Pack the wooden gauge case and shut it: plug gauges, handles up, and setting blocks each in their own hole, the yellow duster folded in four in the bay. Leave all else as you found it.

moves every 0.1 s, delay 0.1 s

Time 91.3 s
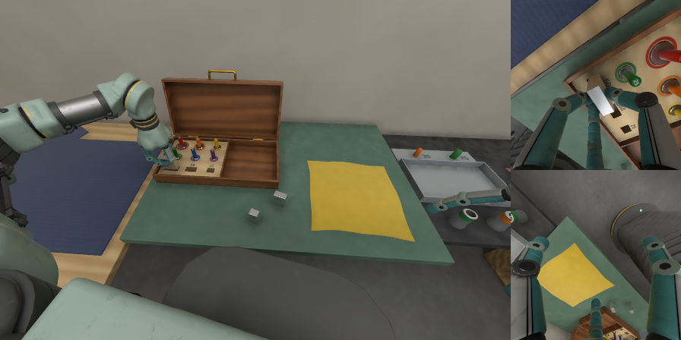C548 R603583284500600500403500474142t500418647i571541647m429541647e646539230 L430618364499600503509497600011t500523646i505494646m494493642e384555309 E515548

L500498498t499473486i487523485
L500495497
L501492496
L500491496
hold
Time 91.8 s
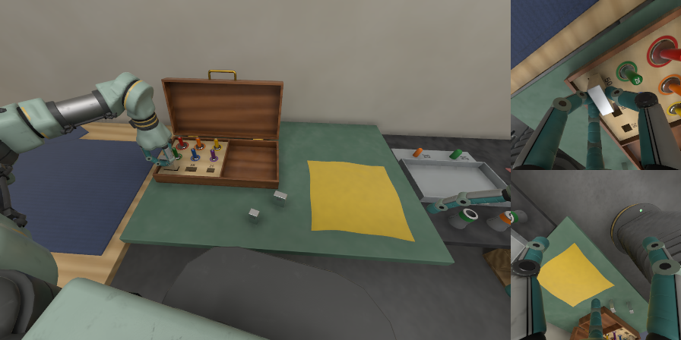C548 R603583284500600500403500474142t500418647i571541647m429541647e647539230 L430617363499600503509498600010t500524646i505494646m495493642e384555308 E515548

L500496498
L501497499500501500500
hold
hold
Lt499473486i487523486
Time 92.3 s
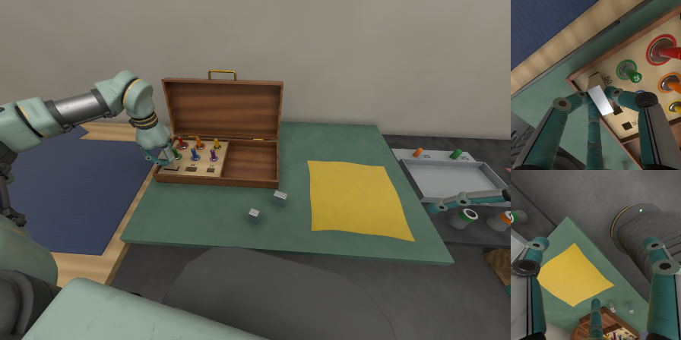C548 R603583284500600500403500474142t500418647i571541647m429541647e647539230 L430616363499600502510498599010t500524646i505494646m495493642e384555308 E515548

L500497499500499500500
L501498499499496500500
L502499500499493500500
L502502500499493501500
L501503500
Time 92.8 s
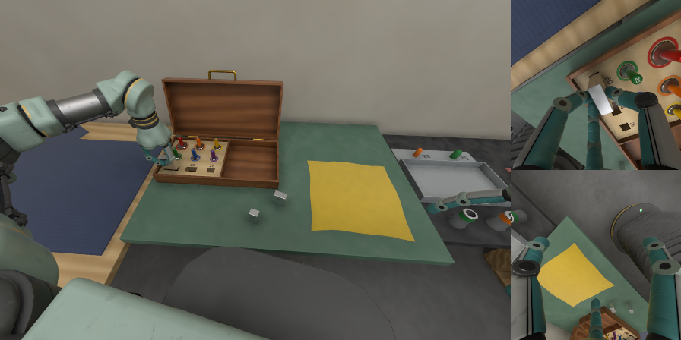C548 R603583284500600500403500474142t500418647i571541647m429541647e647539230 L430617363499600501505499600010t500524646i506495646m496493641e384555309 E515548

L501504499
L500504498
L500505499
L499507499
L499508499
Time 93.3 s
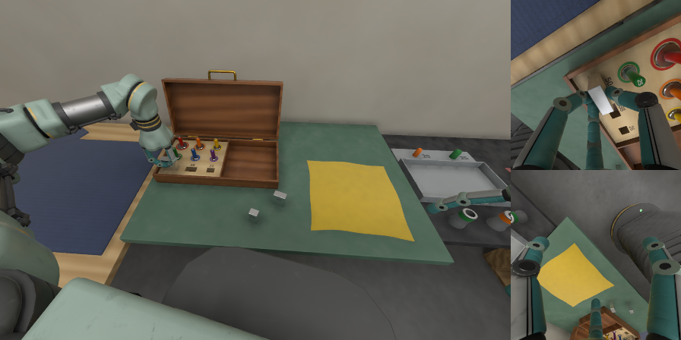C548 R603583284500600500403500474142t500418647i571541647m429541647e646539230 L430619364498600501502499600010t500524646i506495646m496493641e385556310 E515548

L499507500
L500504499t499473485i486521485m514514486
L500502499
hold
hold
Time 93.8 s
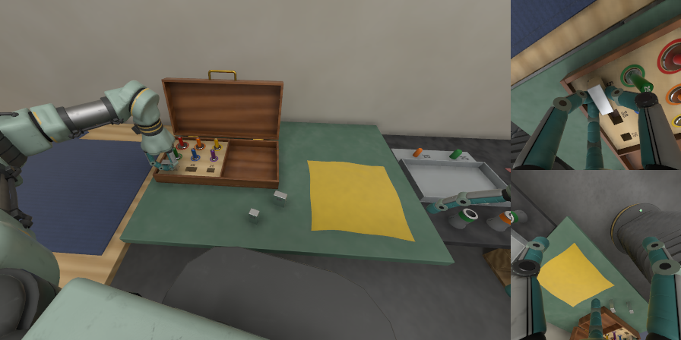C548 R603583284500600500403500474142t500418647i571541647m429541647e647539230 L430623363498600501502499600010t500524646i506495646m496493641e385557310 E515548

hold
L500499499t500483493i489510493m509509493
Lt500497499i498502499m502502499
Lt500501500i501500500m499500500
L500497499t500503500i502500500m498499500
L500487499t500503499i503499499m497499499
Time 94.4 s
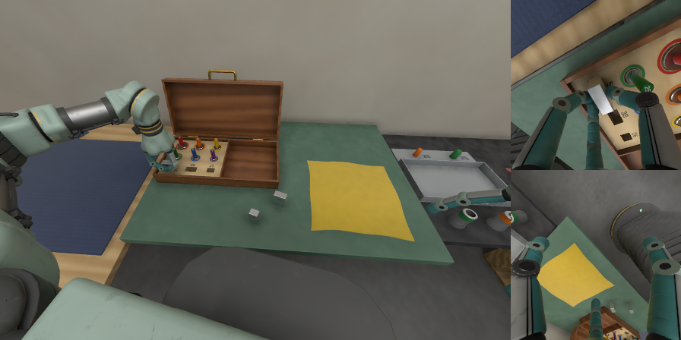C548 R603583284500600500403500474142t500418647i571541647m429541647e647539230 L430623363498600501502499600014t500526647i507493647m495492642e385557310 E515548

L502475499t500506499i508497499m491496501
L510461496500502499500t500514500i524488498m478491503
L521456491500503500500t500511500i527487498m477491504
L537463485499505500500t500504500i517492500m484494503
L550476481499507500500t500497501i505498501
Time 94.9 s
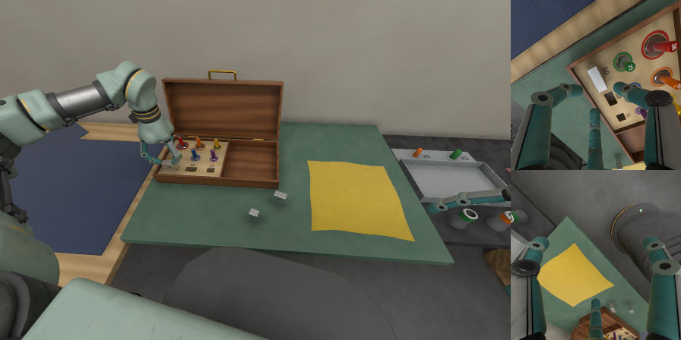C548 R603583284500600500403500474142t500418647i571541647m429541647e647539230 L435609362499600501505499600053t500539646i530482645m474484645e385553310 E515548

L559489479499508500500
L561496478500508500500m499500501
L561499477500508499500t500499500
L561499477500508499500
L560498477499508499500
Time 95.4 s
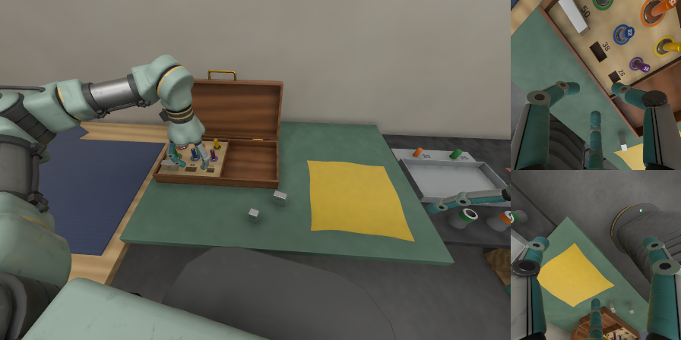C548 R603583284500600500403500474142t500418647i571541647m429541647e646539230 L461606353499600501517499599054t500535647i531482647m470482647e396551320 E515548

L560498477499508499500
L560499477499508499500
L561499477500508499500
L561499478500508500500
L560499478500508499500
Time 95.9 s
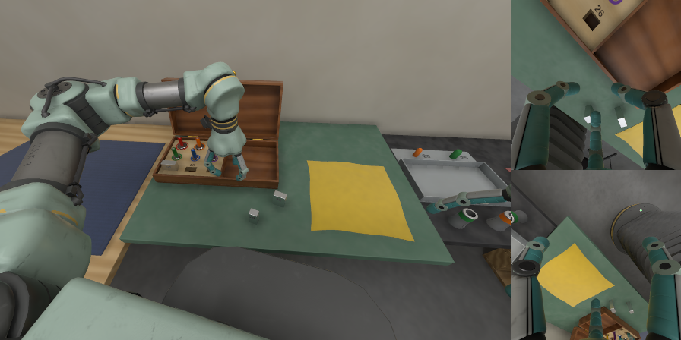C548 R603583284500600500403500474142t500418647i571541647m429541647e646539230 L488605343500600500529500596054t500535647i531482647m470482647e417552332 E515548

L560499478500507499500
L558501477500507499500
L553509479500507499500
L545519482500506499500
L529525489500504499500
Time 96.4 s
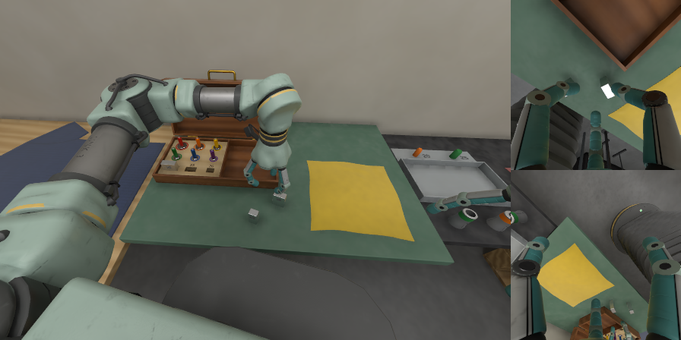C548 R603583284499600500403500474142t500418647i571541647m429541647e646539230 L515607333500600500540500592054t500535647i531482647m470482647e443553339 E515548

L514524494
L503515498
hold
hold
hold
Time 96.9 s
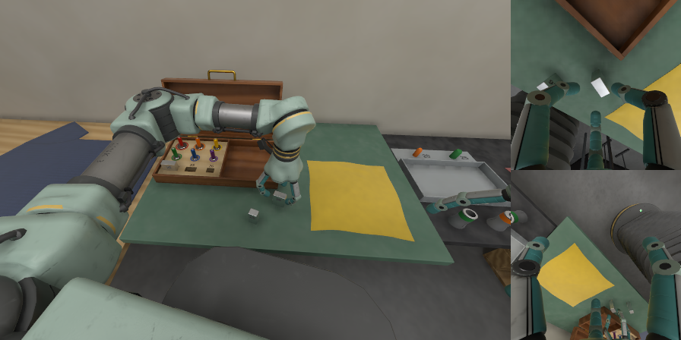C548 R603583284500600500403500474142t500418647i571541647m429541647e646538230 L521615331501600500542500591054t500535647i531482647m470482647e451559339 E515548

hold
hold
hold
L497499500
hold
hold
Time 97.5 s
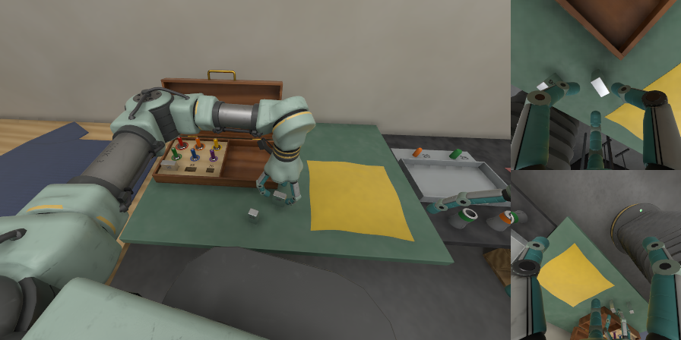C548 R603583284499600500403499474142t500418647i571541647m429541647e646539230 L521615331501600500542500591054t500535647i531482647m470482647e450559339 E515548

hold
L499509500500501500500
L499518500500501501500
L499524501
L500521501
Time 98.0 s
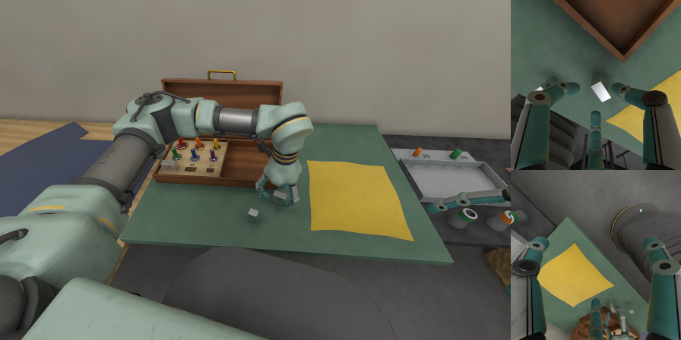C548 R603583284499600500403499474142t500418647i571541647m429541647e646539230 L520619332500600500543500590054t500535647i531482647m470482647e450561339 E515548

L499514501
hold
hold
hold
L499499499t500495500i496502500m504502500
L499500499t500494500m504503500
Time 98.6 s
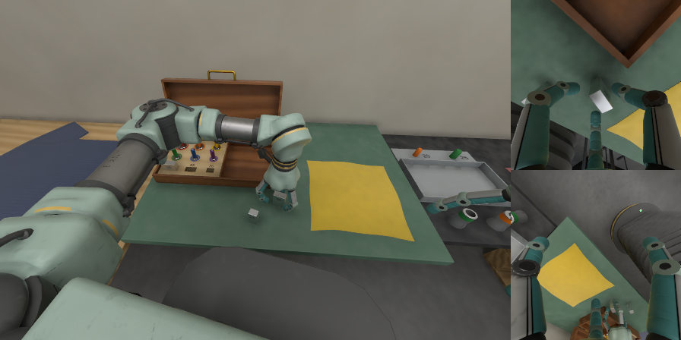C548 R603583284499600500403499474142t500418647i571541647m429541647e646539230 L520624332500600500543500590054t500535647i531482647m470482647e450565338 E515548

Lt500494500i496502500m504503500
Lt500494500i496503500m505503500
Lt500494500i496503500m505503500
Lt500494500i496503500m505503500
Lt500497500i496502500m505503500
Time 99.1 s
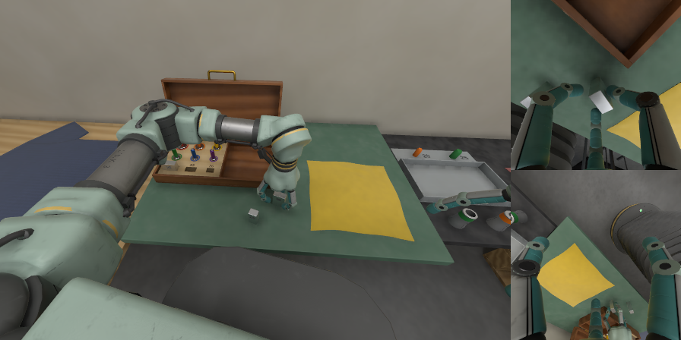C548 R603583284499600500403499474142t500418647i571541647m429541647e646539230 L520625332500600500543500590039t500526647i525486647m476486647e450565338 E515548

Lt500500499i495502500m505503500
Li495502500m505503500
Li496502500m505503500
Li496503500m505503500
Li496503500m505503500
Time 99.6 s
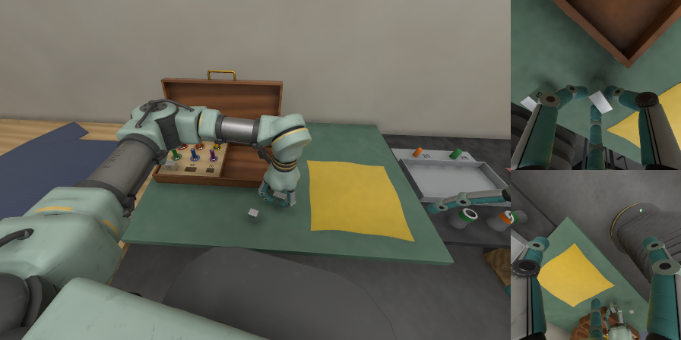C548 R603583284499600500403499474142t500418647i571541647m429541647e646539230 L520625332500600500543500590028t500525647i519489647m483491647e450565338 E515548

Li496503500m505503500
Li495503500m501500499
Li495503500
Lt500499500i495503499m499500499
Li494504499
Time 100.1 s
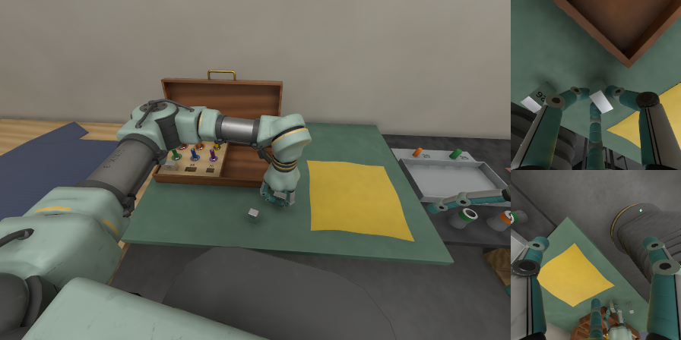C548 R603583284499600500403499474142t500418647i571541647m429541647e646539230 L520625332500600500543500590022t500526647i514491647m487492647e450565338 E515548

Li494504499
hold
Lt500499500i494505499
Li494505499
Lt500495498i494506496m505503498
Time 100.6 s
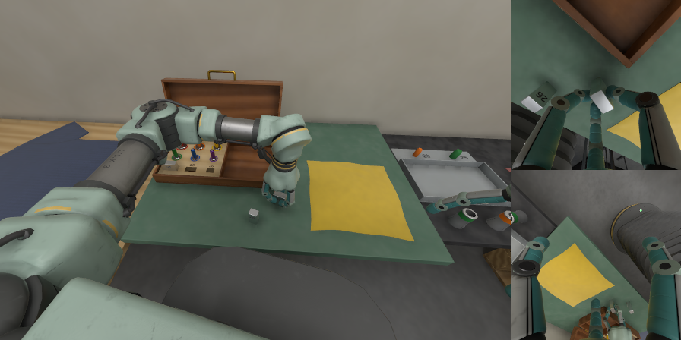C548 R603583284499600500403499474142t500418647i571541647m429541647e646539230 L520625332500600500543500590020t500526647i509493648m487492647e450565338 E515548

Lt500485494i484511488m516509491
Lt500477489i475517478m524514482
Lt500475487i475518477m523514482
Lt500475488i477518479m522514483
hold
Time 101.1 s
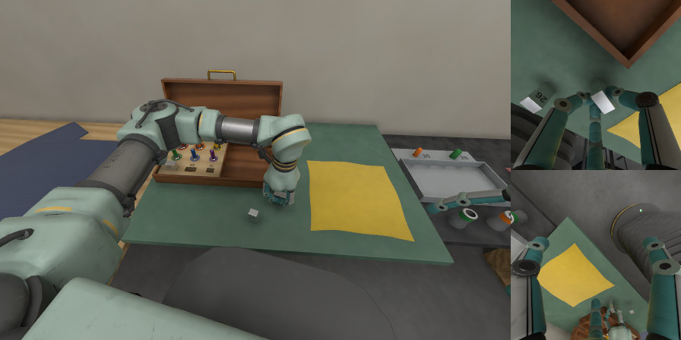C548 R603583284499600500403499474142t500418647i571541647m429541647e646539230 L520625332500600500543500590011t500525646i503494645m493495643e450565338 E515548

hold
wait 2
L499497499
hold
hold
L499487499
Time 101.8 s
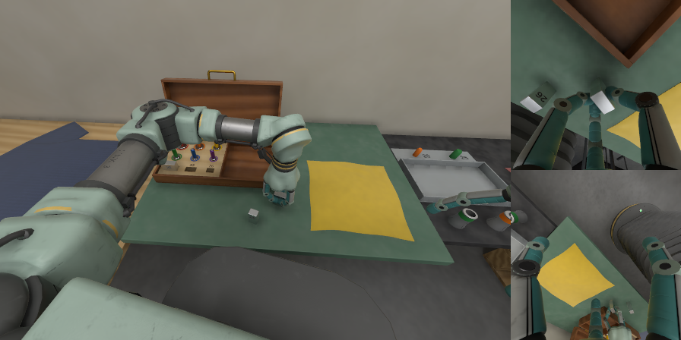C548 R603583284499600500403499474142t500418647i571541647m429541647e646539230 L520625332500600500543500590011t500524646i504494645m493494644e450565338 E515548

L499476499i478518480
L498460500
L494451501
L481450507500498500500
L467458512500496500500
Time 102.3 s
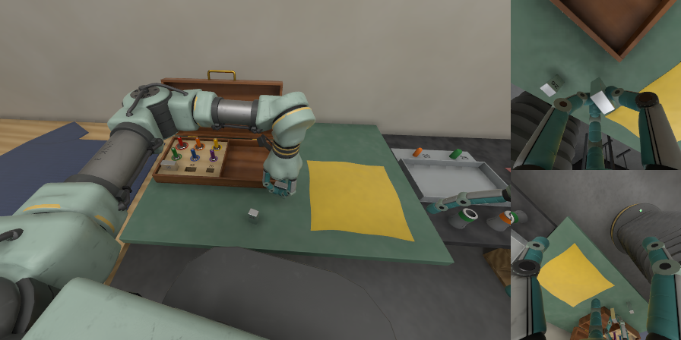C548 R603583284499600500403499474142t500418647i571541647m429541647e646539230 L519611332500600500543500590011t500524646i504494645m493494644e450557339 E515548

L453474518500493500500
L446487520500493500500i479519480
L443495522500492500500
L443498522500492500500
L443498522500492500500
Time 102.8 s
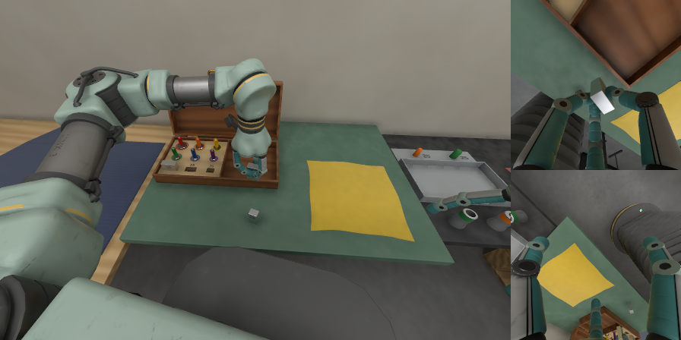C548 R603583284499600500403500474142t500418647i571541647m429541647e646538230 L498603341500600500533500594010t500524646i504494645m493495644e431549336 E515548

L443498522500492500500
L442498522500492500500
L442498522500492500500
L443498522500492500500
L443498522500492500500t500475488i480519481
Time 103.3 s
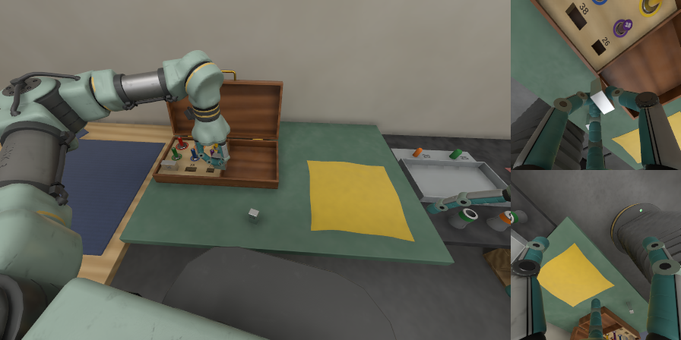C548 R603583284499600500403499474142t500418647i571541647m429541647e646539230 L473603351500600500521500598010t500524646i504494645m493495644e409549328 E515548

L445501521501492500500
L448506520501493500500
L458517516501494501500
L469526511500496501500
L483529505
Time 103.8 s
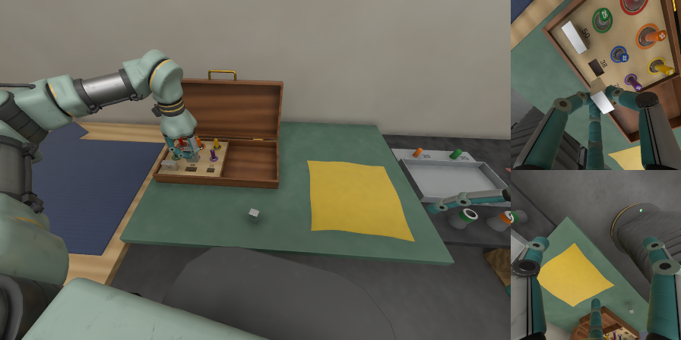C548 R603583284500600500403500474142t500418647i571541647m429541647e647539230 L451607361500600500510500599010t500524646i504494645m494495643e395550319 E515548

L493524502500499500500
L499513500
L500504499
hold
Lt500475487i481520481
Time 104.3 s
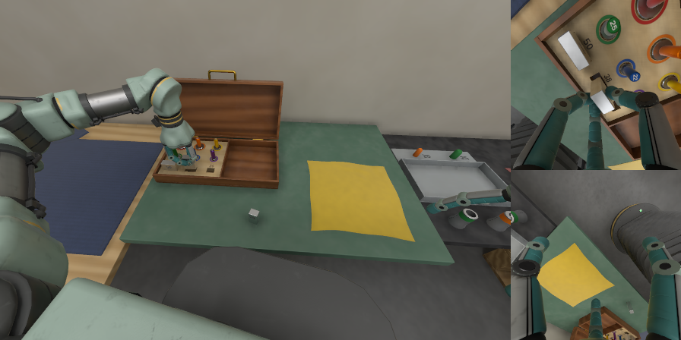C548 R603583284500600500403500474142t500418647i571541647m429541647e646539230 L448615362500600499509501600010t500524646i504495645m494495643e393554317 E515548

hold
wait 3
L501498499
hold
hold
hold
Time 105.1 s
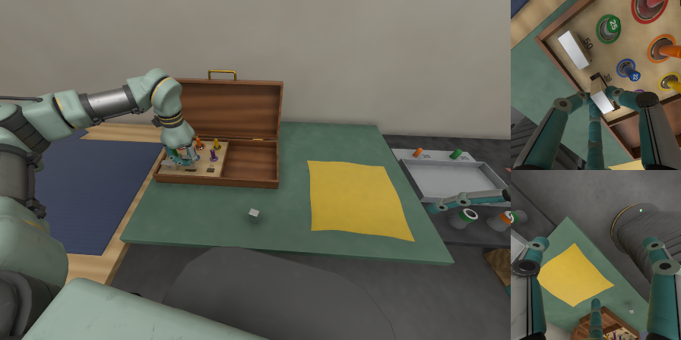C548 R603583284500600500403500474142t500418647i571541647m429541647e646539230 L448615362500600499509501600010t500525646i504495645m494495643e393554318 E515548

Li481520482
L498499499501500499500
L496500499
L495501499501500498500
L497501499
L498502499501500499500
L500503499
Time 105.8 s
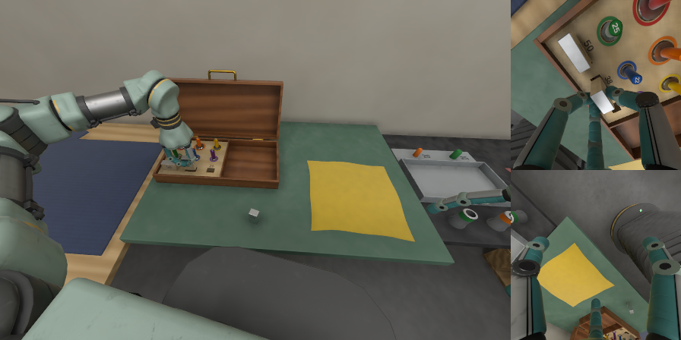C548 R603583284500600500403500474142t500418647i571541647m429541647e647539230 L447617362502600500509500600010t500524646i504495646m494495643e392555316 E515548

L500504499
L500505499
L500505499
L500505499
L500504499i482521482
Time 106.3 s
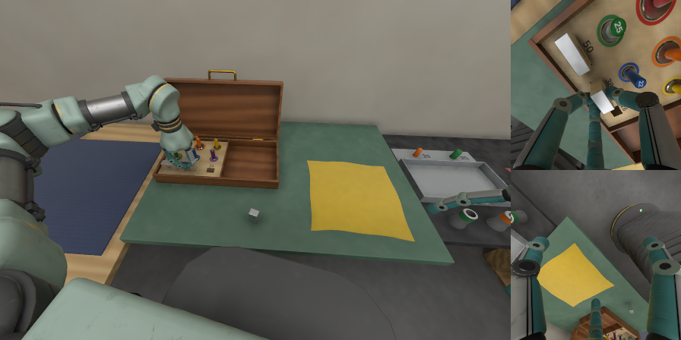C548 R603583284500600500403500474142t500418647i571541647m429541647e646539230 L447619362502600501509499600010t500524646i504495646m494495643e391557316 E515548

L500504499
L500505499
L500504499
hold
hold
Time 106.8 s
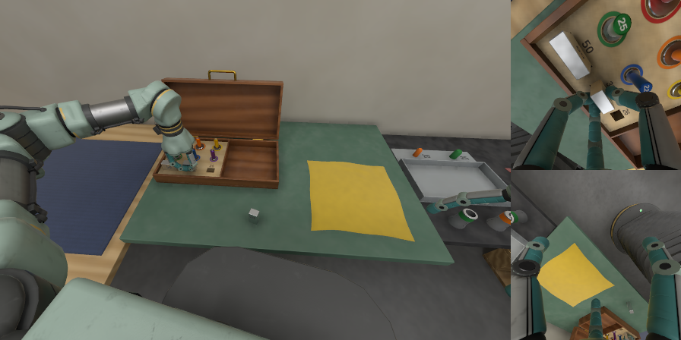C548 R603583284500600500403500474142t500418647i571541647m429541647e646539230 L447622362502600501509499600010t500525646i504495646m494495643e392558316 E515548

hold
L500498499t500479490i483515486m517511487
L500499499t500492497i494507496m507505496
Lt500501500i501500500m499500500
L500496499t500502500i502499500m498499500
L499487499t500503500i503499500m498499500
L501475498t500503499i503499499m497499499
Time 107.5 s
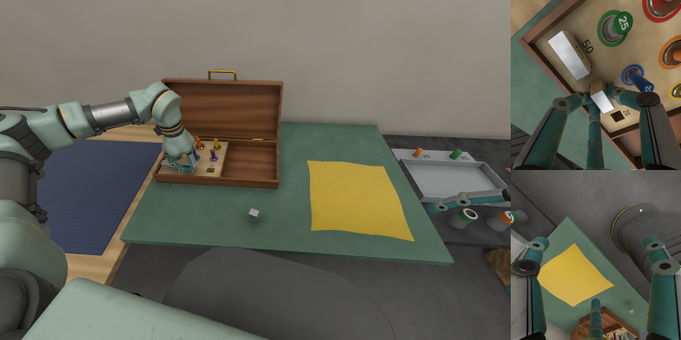C548 R603583284500600500403500474142t500418647i571541647m429541647e646539230 L447623362502600501509499600015t500527647i506493646m492493644e392558316 E515548

L507462493500501500500t500511500i518492499m483492501
L517456485500503501500t500513500i526488499m478489502
L530463474500505501500t500508500i521490500m482491502
L540476466500507501500t500501500i511495501
L546489460499507501500t500495500m497499501
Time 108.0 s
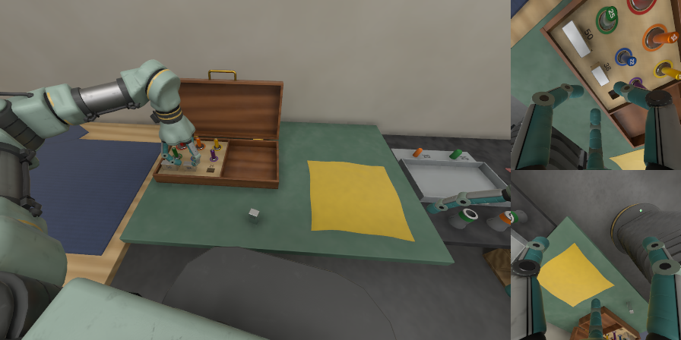C548 R603583284500600500403500474142t500418647i571541647m429541647e647539230 L452608358502600501512498599052t500539646i528483646m473484646e393552317 E515548

L548496458499508500500
L549499458499508500500
L549500458500508500500m499500500
L549499458500508500500
L548499458499508500500
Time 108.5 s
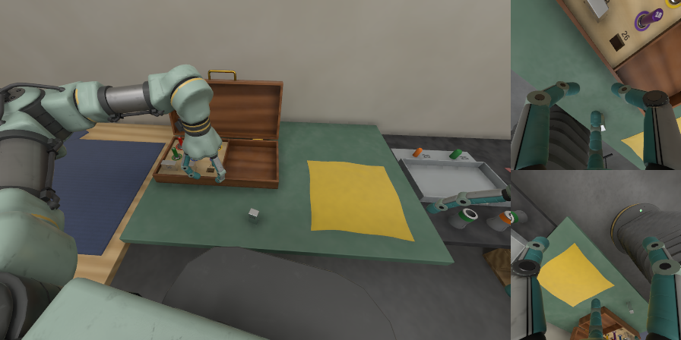C548 R603583284500600500403500474142t500418647i571541647m429541647e646539230 L473606340501600501524499597054t500535646i531482647m470483647e404551326 E515548

L548500458499508500500
L547503459499507501500
L543511462500507500500
L536519468500506500500
L523524479
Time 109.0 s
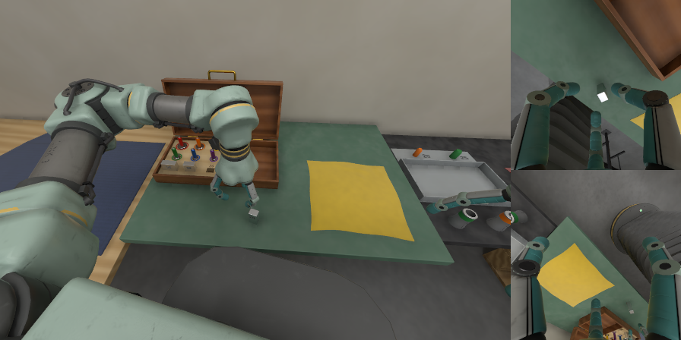C548 R603583284500600500403500474142t500418647i571541647m429541647e646539230 L495607322499600501535500594054t500535646i531482647m469483647e427554336 E515548

L511523489
L502515496
hold
L498501499
hold
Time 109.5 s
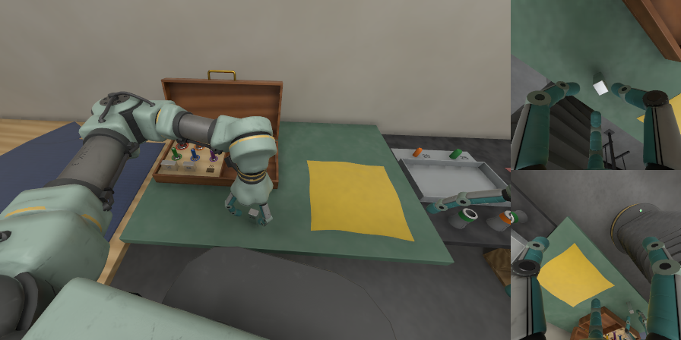C548 R603583284500600500403500474142t500418647i571541647m429541647e646539230 L501616316500600501538500593054t500535646i531482647m469483647e435560337 E515548

L499499499500501500500
hold
hold
L499508500
L499517500499501500500
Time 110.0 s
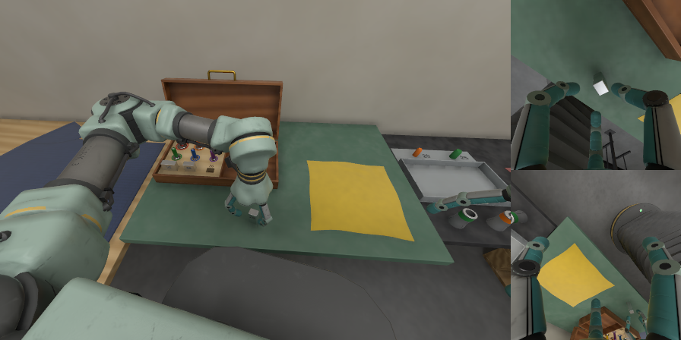C548 R603583284499600500403499474142t500418647i571541647m429541647e646539230 L501616316500600500539500592054t500535646i531482647m469483647e435560337 E515548

L499522501
L499520501500502499500
L499513500
hold
L499500499
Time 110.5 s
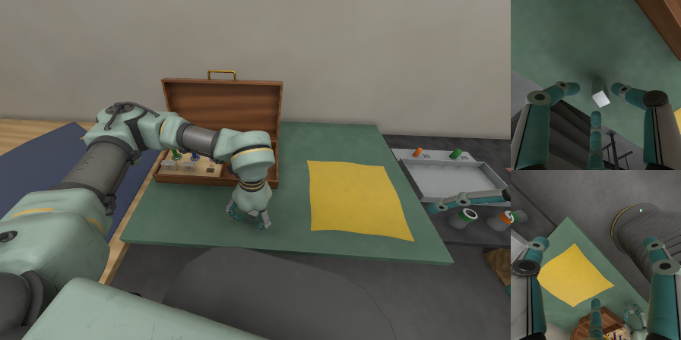C548 R603583284499600500403499474142t500418647i571541647m429541647e646539230 L501624317500600500540500591054t500535646i531482647m469483647e434565336 E515548

hold
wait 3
L498499500
hold
hold
hold
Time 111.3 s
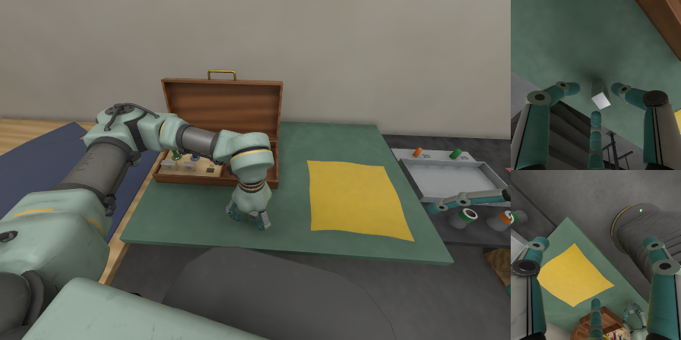C548 R603583284499600500403499474142t500418647i571541647m429541647e646539230 L501624317500600500541500591054t500535646i531482647m469483647e434566336 E515548

L499500499t500496500i497502500m504502500
Li496503500
Lt500496500i496503500m504502500
Lt500496500i496502500m504502500
Lt500496500i496502500m504502500
Lt500496500i496502500m504502500
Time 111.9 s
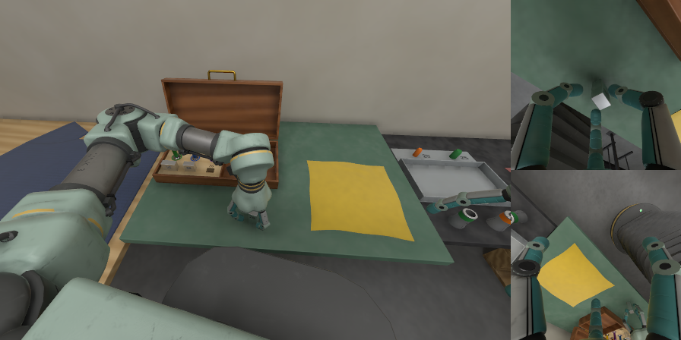C548 R603583284499600500403499474142t500418647i571541647m429541647e646539230 L501625317500600500541500591043t500529646i526485647m474485647e434566336 E515548

Lt500496500i496502500m504502500
Lt500496500i496502500m504502500
Lt500498500i496502500m504503500
Lt500501500i496502500m504503500
Lt500502500i496503500m504503500
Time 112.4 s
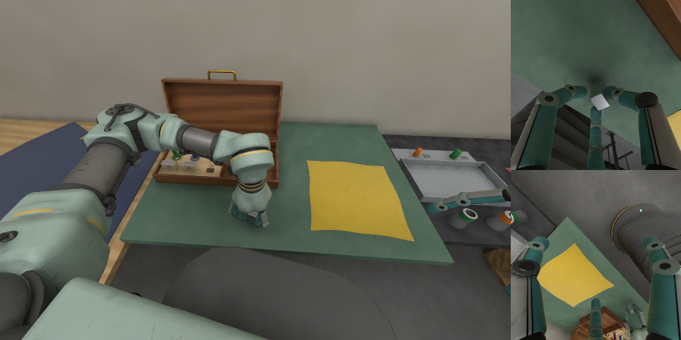C548 R603583284499600500403499474142t500418647i571541647m429541647e646539230 L501625317500600500541500591031t500524646i520488647m480489647e434566336 E515548

Li496503500m505502500
Li496503500m505502500
Li496502500m505502500
Li495502500m505503500
Li495502500m505503500
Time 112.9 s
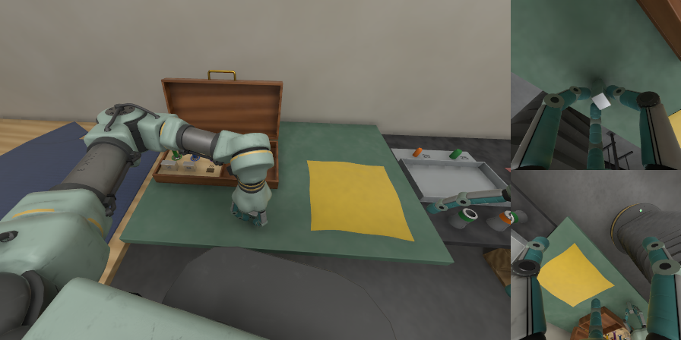C548 R603583284499600500403499474142t500418647i571541647m429541647e646539230 L501625317500600500541500591024t500527647i515491647m486492647e434566336 E515548

Li499501499m501501499
Lt500491497i490506494m510506494
Lt500481492i481512486m519512485
Lt500475488i475516481m525516480
Lt500477489i479514483m521515482
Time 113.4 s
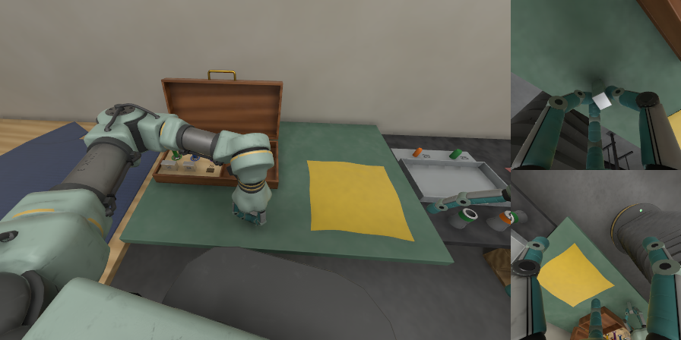C548 R603583284499600500403499474142t500418647i571541647m429541647e646539230 L501625317500600500541500591012t500525646i506494643m494494643e434566336 E515548

Lt500477489
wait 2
L498489499
L498477499
L498461501e501479502
L496451504500499500500
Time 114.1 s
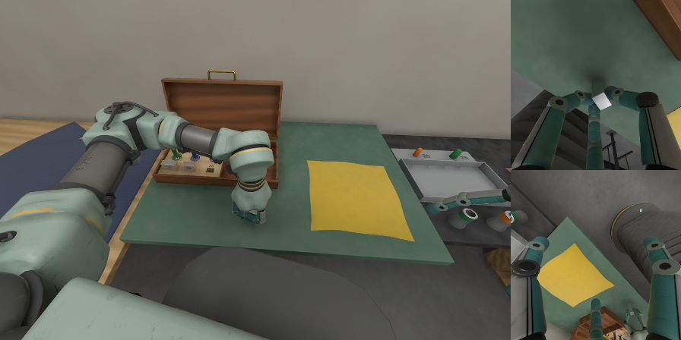C548 R603583284499600500403499474142t500418647i571541647m429541647e646539230 L501622317500600500541500591011t500524646i505494643m495494643e434564337 E515548

L487451513500496500500
L477459524500494500500
L467474536500491500500
L462487542500490500500
L460496545500490500500
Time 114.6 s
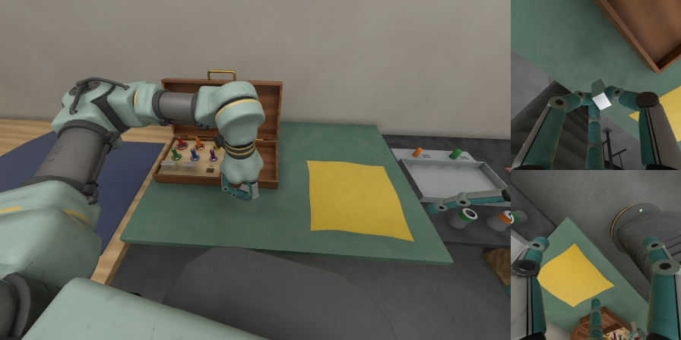C548 R603584284499600500403499474142t500418647i571541647m429541647e646539230 L494604325500600500535500594011t500524646i505494643m495494643e425552335 E515548

L460499545500490500500
L460499545500489500500
L460498545501489500500
L461501544501490500500
L463506541501491500500
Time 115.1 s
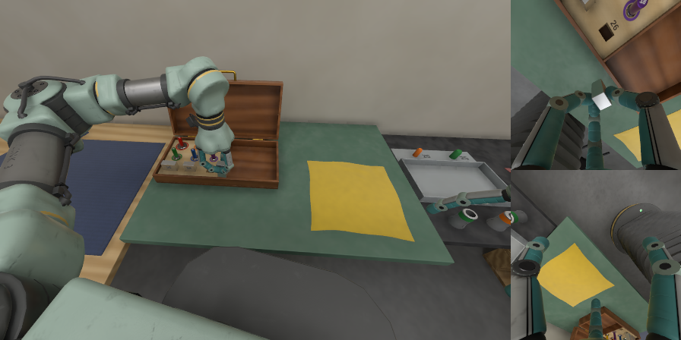C548 R603583284499600500403499474142t500418647i571541647m429541647e646539230 L477603345500600499518501598011t500524646i505494643m495494643e409550328 E515548

L470517533501492501500
L478527523501494501500
L488529512
L495524505
L499513500
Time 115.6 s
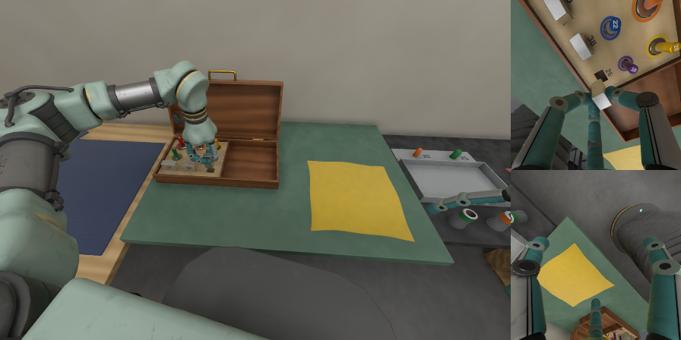C548 R603583284500600500403500474142t500418647i571541647m429541647e646539230 L465612359500600500508500600011t500524646i505494643m495494643e403554325 E515548

L500505499
hold
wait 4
L500498498
hold
hold
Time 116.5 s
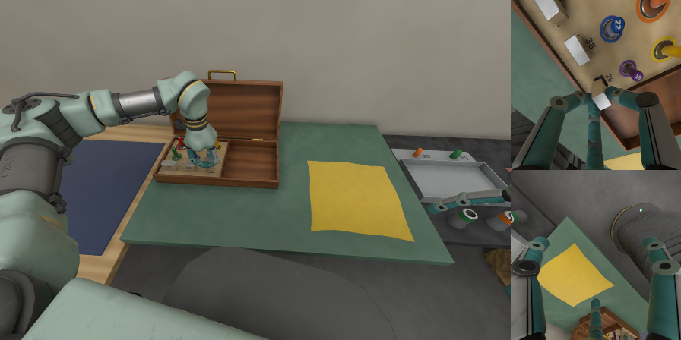C548 R603583284500600500403500474142t500418647i571541647m429541647e646539230 L465616360500600500508500600011t500524646i505494643m495494643e403556325 E515548

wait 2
L499499501501499499500
L498500502502499498500
L498501501502499498500
L498502500
L499503499
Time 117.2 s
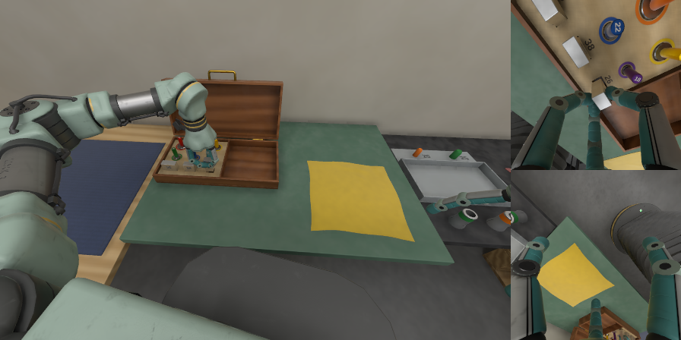C548 R603583284500600500403500474142t500418647i571541647m429541647e646539230 L464617360502600502507498600011t500524646i505494643m495494643e402557324 E515548

L500504499
L500505499
L500505499
L500505499
L500505499
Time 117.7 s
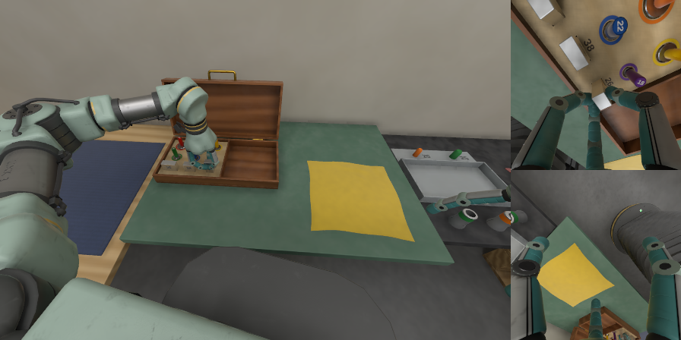C548 R603583284500600500403500474142t500418647i571541647m429541647e646539230 L464619361502600502507498600011t500524646i505494643m495494643e402558324 E515548

L499505499
L499505499
L499505499
hold
L500501498
